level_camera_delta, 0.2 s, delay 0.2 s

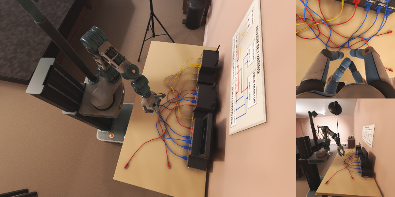R -51 926 305, 23 94 -24, -78 3 -63, 22, tips 0 -20 158, 30 0 158, 0 20 157, 7 0 143. Base. Camera 1064, -9 92 38, 100 10 0

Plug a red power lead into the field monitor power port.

R437509398513538507501t500500500m500500500r500500500
